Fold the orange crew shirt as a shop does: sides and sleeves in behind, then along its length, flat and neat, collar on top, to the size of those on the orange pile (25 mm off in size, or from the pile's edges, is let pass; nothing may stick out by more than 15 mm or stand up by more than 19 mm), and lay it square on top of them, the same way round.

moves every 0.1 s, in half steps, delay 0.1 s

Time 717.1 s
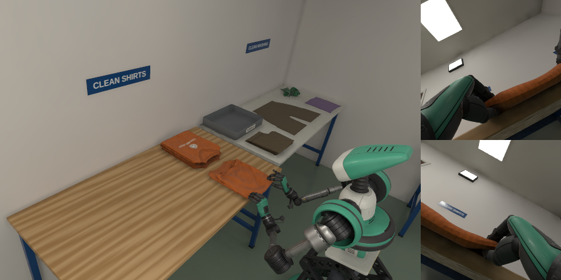C531 R629787621409505541495400503006t515529625i521550625m504551626r488548622l472590609e746767601 L600786583442505581503600496006t516468626i522446627m503449627r487452622l472451609e609776465

Rt503536485i497481491m501491495 Lt502468488i498516493m501510494
Rl500499500 Lt504461483i498520491m501512494
Rt503534485l500498501
hold
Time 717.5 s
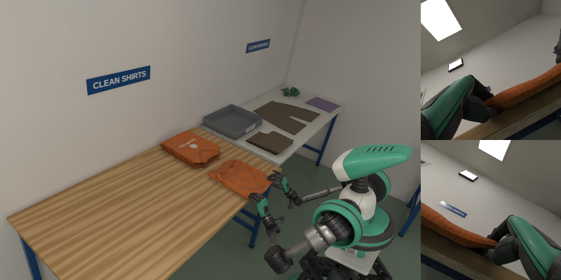C531 R629787621409505541495400503003t516532625i522550625m505550625r488548622l472589609e746767601 L600786583442506581503600495003t515466626i520446626m502449627r487452623l472451609e609776465

Rm500491496 L502496499i500521491
Rt503534485l501501500
L502496499t505462483
Rm501490495
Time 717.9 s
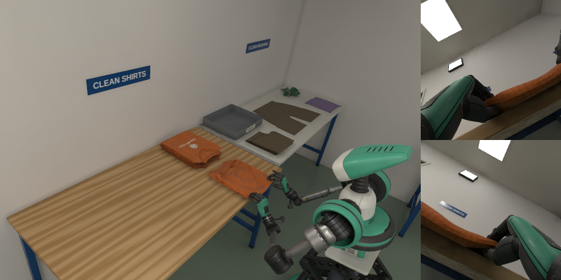C531 R629787621409505541495400503003t516532625i522550626m504550626r488548622l472588610e746767601 L600786583442506581503600495003t515466626i521446627m501449627r487452623l472451609e609776465

Rt503535485
Li498522490m504513493
R500496500499500498500 L500498500501500498500
R498490499495500495500 L500490500495500495500
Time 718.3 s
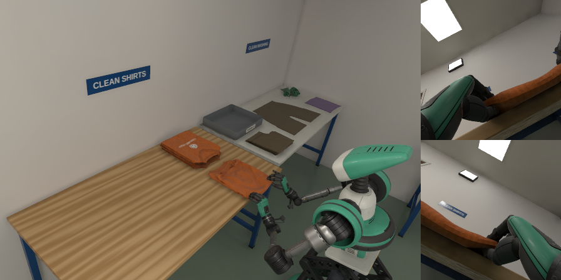C531 R629787621409506541495400503003t516532625i522550626m505550626r488548622l472588610e746767601 L600785583442506581503600495003t515465626i521446627m501448627r487452623l472451609e609776465

R498484501492500492500e513480512 L499482502492500490500
R498480501490500489500 L498478501491500487500
R497478503491500487500 L497480503491500487500
R497478503489500487500 L497480503488500489500
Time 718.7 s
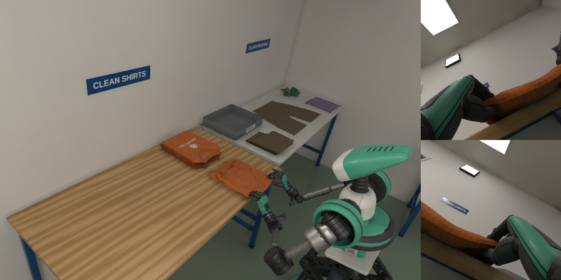C531 R628784621410514541489401508003t516532625i522550626m505550626r488548622l472588610e748764603 L599783583442514581510599490003t515466626i522446627m502448627r487452623l472451609e608775463

R497476503489500487500 L497476503489500487500
R495476503489500487500 L495476503489500487500
R493476502488500484500 L495474505489500485500
R493474504488500484500 L494474507488500484500
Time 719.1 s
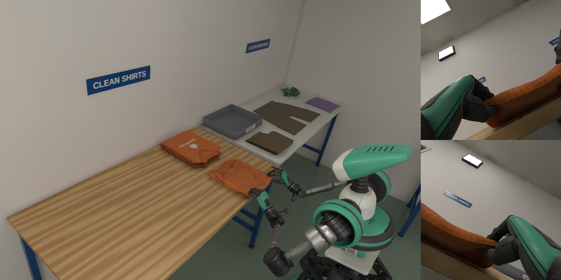C531 R627780622412525539479403516003t516532625i522550626m505550626r488548622l473588610e752760605 L599779584444525579519597482003t515466626i522447626m502448627r487452623l472451609e606774460

R494472507486498484500 L492472506486500484500
R492470508486498484500 L492472508486500484500
R490470508486500482500 L492470508486500482500
R488470507484500481500 L489468510484500481500
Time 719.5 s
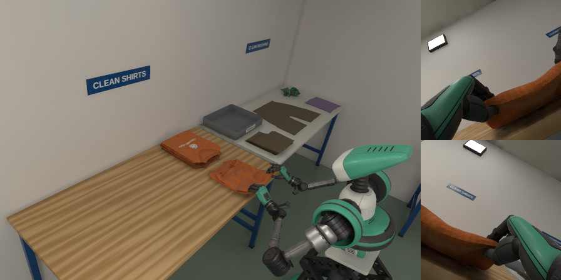C531 R626776623415539536468408525003t516532625i522550625m505549626r488548622l473588610e755756607 L597774586448539576530592473003t515466626i522447626m502449627r487452623l472451609e605772459

R487470509484500481500 L487468511484500481500
R486468513484500481500 L484468512485500479500
R484468512483500479500 L482470514485500479500t504461482
R482470514483500479500 L482470514484500481500e476474523
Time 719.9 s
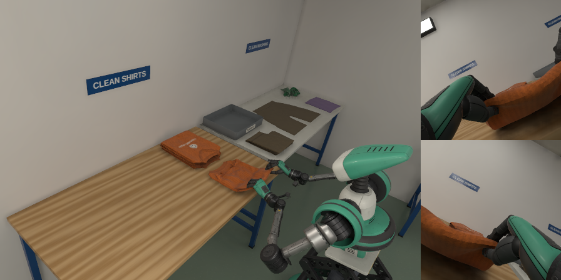C531 R623770626422554531456417534003t516532625i522550625m505549626r488548622l473588610e755751609 L594768588455554571542583464003t515466626i522447626m502449627r487452623l472451609e602770461

R482472512484500481500 L481472516484500481500
R484474514486500484500 L479474515486500482500
R483474516486500484500 L479474515486500484500
R481476518486500484500 L479476515488500484500
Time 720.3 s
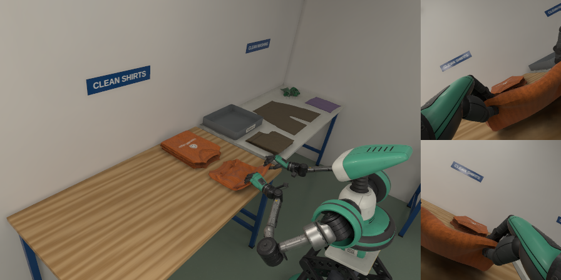C531 R619766628429566525446427542003t516532625i522550625m505549626r488548622l473588610e752745613 L590764591463566565552573456003t515466626i522447626m502449627r487452623l472451609e597765465

R479478515488500484500 L479478517488498484500
R480480513489500487500 L479480517489498487500i497521491
R481480516488500489500 L479480515488500489500
R481482516488500489500 L479480515490500489500
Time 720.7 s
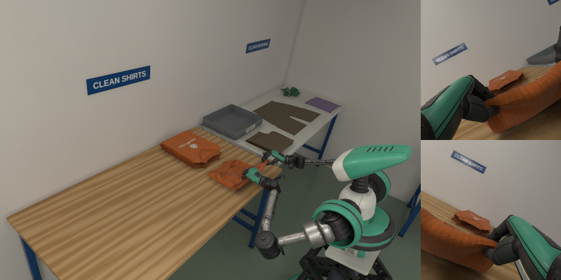C531 R616762631437575519439437548003t516531625i522550625m505549626r488548622l473588610e747740616 L587760594469575558559563450003t515466626i522447626m502449627r487452623l472451609e595761471

R481482516490500489500 L479482515492500490500
R482484512492498490500 L481486516492500490500
R482484514492500492500 L479486515492500490500
R484486514494500492500 L482486514494500492500
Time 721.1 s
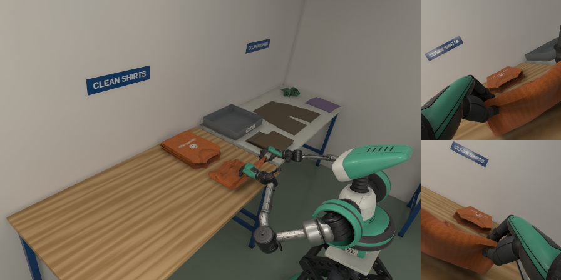C531 R612759634442581514435445552003t516531625i522550625m505549626r488548622l473588610e742736618 L583757597475581554563555446003t515466626i522447626m502449627r487452623l472451609e593757475

R484488514494500492500e478480507 L482488514494500492500
R484490512494500492500e478480507 L482488514494500492500
R485490509495500495500 L485490511
L492494506499500498500
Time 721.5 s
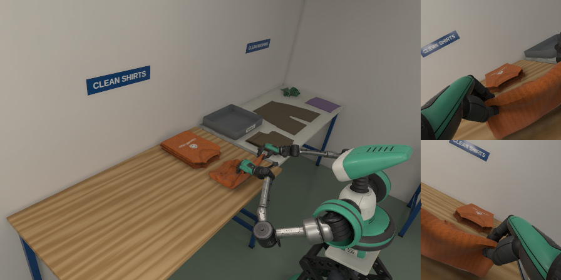C531 R609757637447584510432451554003t516531625i522550625m505549626r488548622l473588610e737732619 L579755600480584550566549443003t515466626i522447626m502449627r487452623l472451609e592754480

R499496502
hold
L501498498
hold
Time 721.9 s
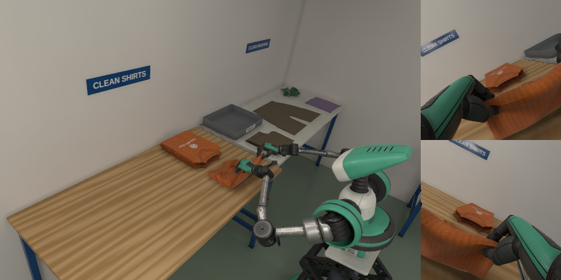C531 R608757638447584510432451554003t516531625i522550625m505549626r488548622l473588610e736732619 L579755601480584550566549443003t515466626i522447626m502449627r487452623l472451609e592753481

hold
hold
hold
R501498498
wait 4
R495498503499500498500 L495498503499500498500
R490496508 L490494508e496488509
R487492511499500498500 L487492511499498498500e497486512
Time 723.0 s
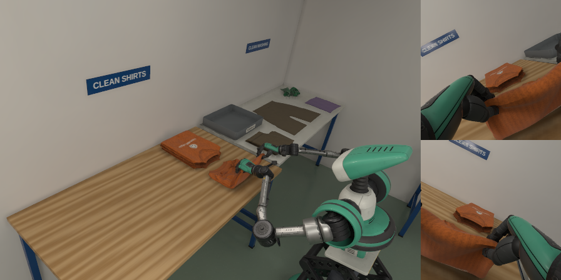C531 R608757638448585510432452554003t516531625i522550625m505549626r488548622l473588610e735732619 L578755601481585550567548443003t515466626i522447626m502449627r487452623l472451609e592753481

R486492513499500498500 L486492513
R484490512 L484492514499500498500
R482492514497500497500 L482490514499500498500
R481490516 L478490515497500497500
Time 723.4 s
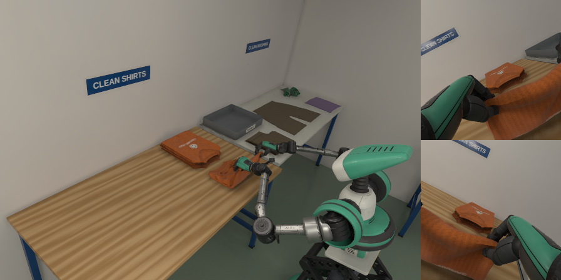C531 R605756640449586509431453555003t516531625i522550625m505549626r488548622l473588610e732730620 L576754603482585549567547443003t515466626i522447626m502449627r487452623l472451609e591751483

R479490517497500497500 L477490517497500497500
R481492518 L478488519
R479488517499500498500 L479490517499500498500
R481490516499500498500 L479490515499500496500
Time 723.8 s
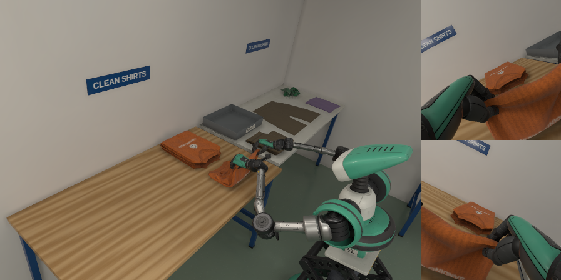C531 R601754643451587507430456556003t516531625i522550625m505549626r488548622l473588610e727729620 L571752607483587547568544442003t515466626i522447626m502449627r487452623l472451609e591749487

R482490514497500497500 L479490515
R484490512 L482492514499500498500
R484490512499500498500 L484492512
R487492511 L485492511499500498500
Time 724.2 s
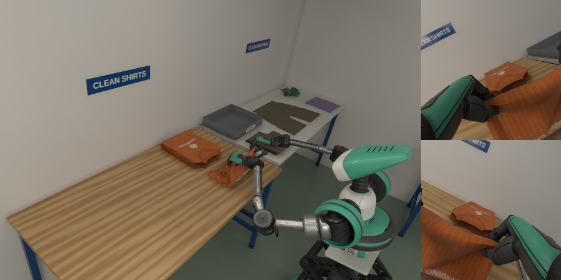C531 R597752646452588505429458556003t516531625i522550625m505549626r488548622l473588610e722728620 L567751610485588546569542441003t515466626i522447626m502449627r487452623l472451609e592746491

R487494509 L487494509
R492496506500500500500 L492494506
hold
hold
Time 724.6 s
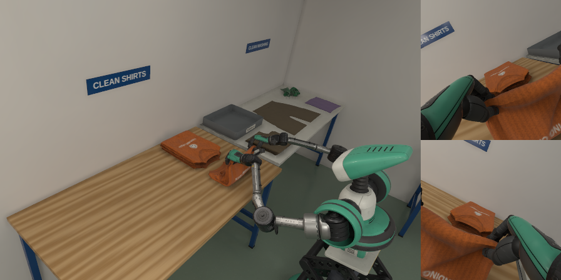C531 R594751649453588505429459557003t516531625i522550625m505549626r488548622l473588610e718727619 L565749612487588545570541441003t515466626i522447626m502449627r487452623l472451609e592745493

R502498499
hold
hold
L500500500498500499500
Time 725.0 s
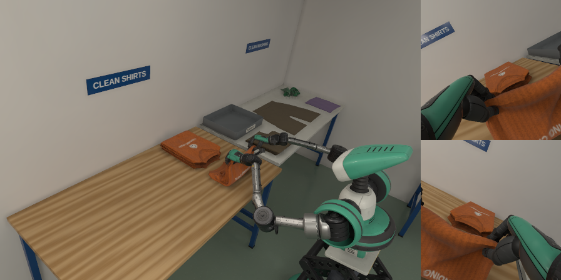C531 R595751649453588505429459557003t516531625i522550625m505549626r488548622l473588610e719727619 L565749612486588545570541441003t515466626i522447626m502449627r487452623l472451609e592745493

B504500500
B509501500
B515501500
B519502500
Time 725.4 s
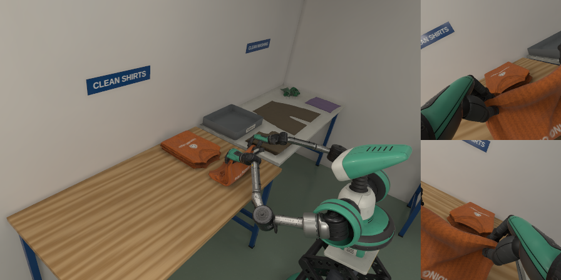C531 R593751650453588505429459557003t516531625i522550625m505549626r488548622l473588610e717727620 L563749613486588545569541441003t515466626i522447626m502449627r487452623l472451609e591744494

R498500501498500499500 B524502500
L500500500 B528502500
B532502501
B534502501
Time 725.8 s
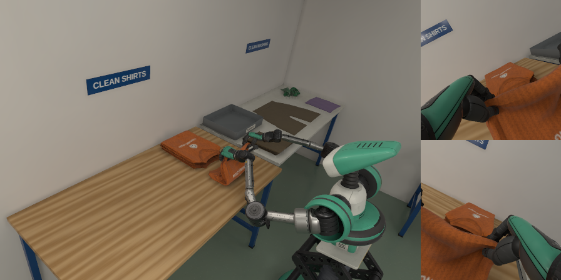C531 R585751656453588505429459557003t516531625i522550625m505549626r488548622l473588610e710727626 L555749619486588545570541441003t515466626i522447626m502449627r487452623l472451609e584745500

B536503500
B538503500
B539503500
B538502501
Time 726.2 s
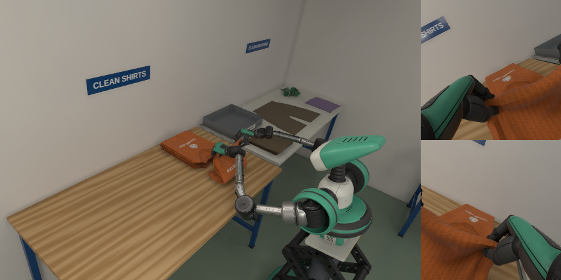C531 R573751665453588504429459557003t516531625i522550625m505549626r488548622l473588610e699727635 L543749629486588545570541441003t515466626i522447626m502449627r487452623l472451609e572745509

B536503501
B534503501
B531502500
B528501500
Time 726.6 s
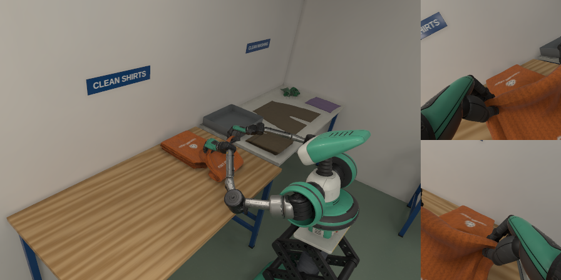C531 R561751674453588504428459557003t516531625i522550625m505549626r488548622l473588610e687727644 L531750637486588545570540441003t515466626i522447626m502449627r487452623l472451609e561745518

B524502500
R502498499 B520502500
B514501500
B509500500
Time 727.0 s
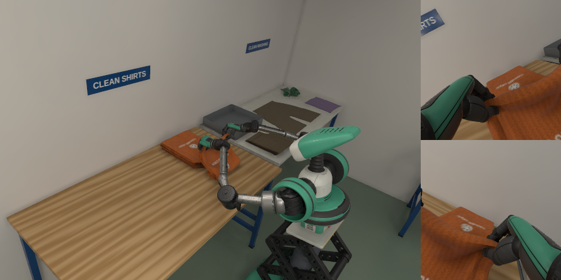C531 R554752680453588504428459557003t516531625i522550625m505549626r488548622l473588610e679727650 L524750643486589545570540441003t515466626i522447626m502449627r487452623l472451609e553745524

hold
hold
hold
hold
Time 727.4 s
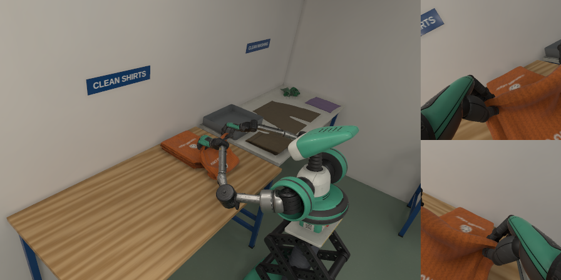C531 R553751681453588504428459557003t516531625i522550625m505549626r488548622l473588610e677727652 L523749644486588545570541441003t515466626i522447626m502449627r487452623l472451609e551744526

hold
hold
hold
hold
R498504501 L498504501
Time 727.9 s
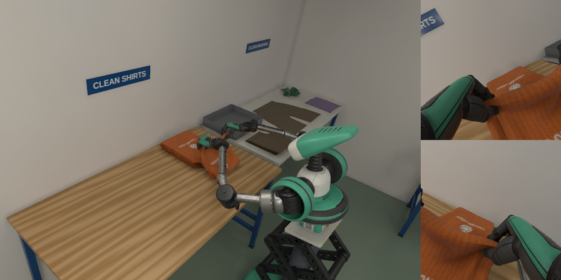C531 R553751681453588504428459557003t516531625i522550625m505549626r488548622l473588610e677727652 L523750644486588545570541441003t515466626i522447626m502449627r487452623l472451609e551745526

R495510505 L493510504
R492514508 L490514508
R489516510 L489516510
R489518510 L489518510
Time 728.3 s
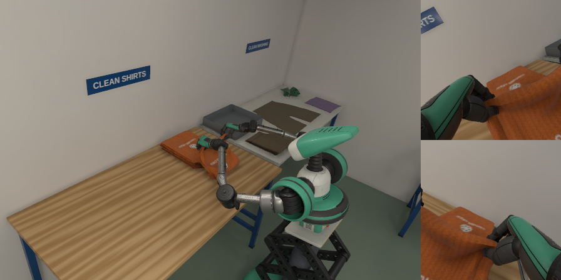C531 R552753682453588504428459557003t516531625i522550625m505549626r488548622l473588610e676728652 L522751645486588545570540441003t515466626i522447626m502449627r487452623l472451609e552745526

R490518508 L489516510
R490514508 L490514508
R492512506 L492510506
L495506503
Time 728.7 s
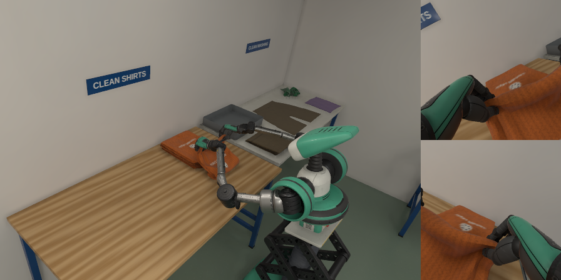C531 R550757683453588504428459557003t516531625i522550625m505549626r488548622l473588610e673729651 L520755647487589545570540441003t515466626i522447626m502449627r487452623l472451609e553745528

L498500501
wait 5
R500498500
hold
hold
R500498500
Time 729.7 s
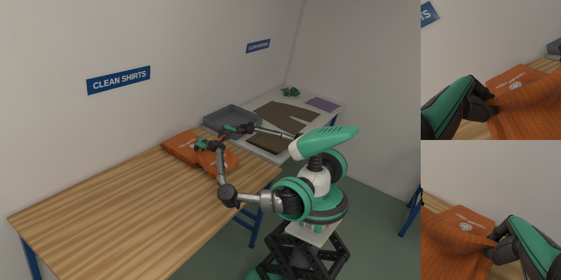C531 R549757684453588504428459557003t516531625i522550625m505549626r488548622l473588610e673729651 L519756648486588545570540441003t515466626i522447626m502449627r487452623l472451609e553746528

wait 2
B502500500
B506500500
B513501500
B521501500
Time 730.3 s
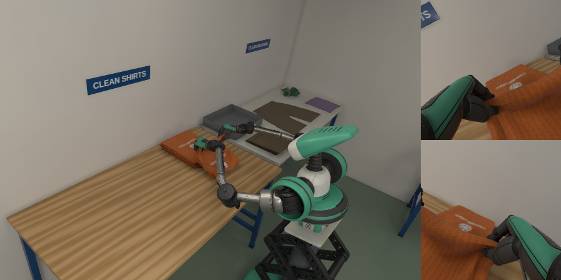C531 R548757685453588504428459557003t516531625i522550625m505549626r488548622l473588610e672729651 L518755648486588545570541441003t515466626i522447626m502449627r487452623l472451609e552746529

B527502500
B531502501
B532502501
L501498498 B532502501
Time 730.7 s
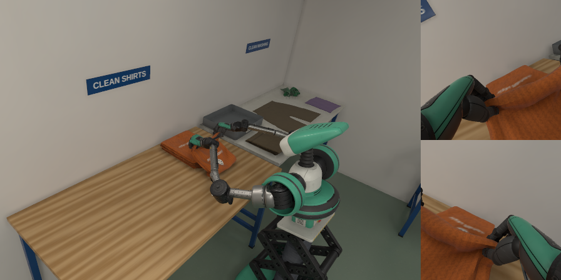C531 R539758692453588504428459557003t516531625i522550625m505549626r488548622l473588610e664729657 L509756655486589545570540441003t515466626i522447626m502449627r487452623l472451609e544746535

B529502500
B524502500
B518501500
B511500500
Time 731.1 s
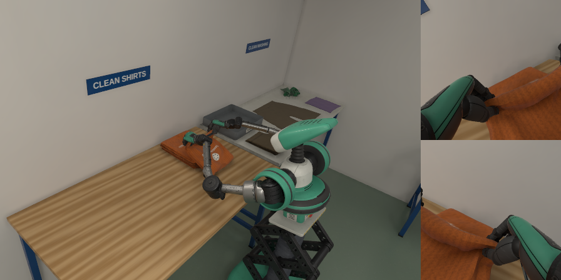C531 R530758699454588504428460557003t516531625i522550625m505549626r488548622l473588610e655729665 L500756662487589544570540441003t515466626i522447626m502449627r487452623l472451609e535746542

hold
hold
hold
hold
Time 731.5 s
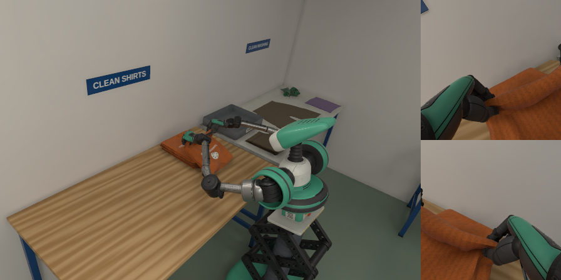C531 R529757700453588504428459557003t516531625i522550625m505549626r488548622l473588610e653729667 L499756663486588545570541441003t515466626i522447626m502449627r487452623l472451609e533746544

hold
hold
hold
hold
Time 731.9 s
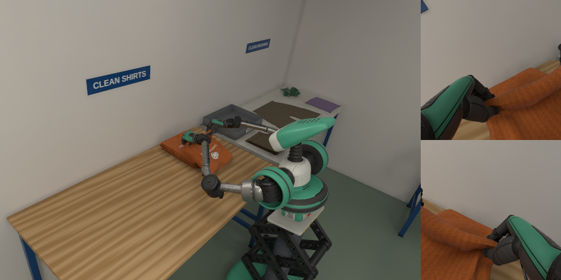C531 R529758700453588504428459557003t516531625i522550625m505549626r488548622l473588610e653729667 L499756664486589544570540441003t515466626i522447626m502449627r487452623l472451609e533746544

B501500500
B505500500
B512501500
B520501500
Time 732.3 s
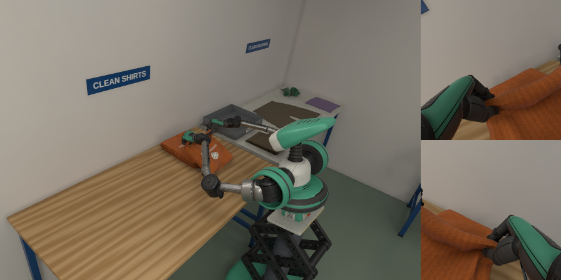C531 R529757700453588504428459556003t516531625i522550625m505549626r488548622l473588610e652729667 L499755664486588545570541441003t515466626i522447626m502449627r487452623l472451609e533746545

B526501500
B530501500
B532502500
B533502500
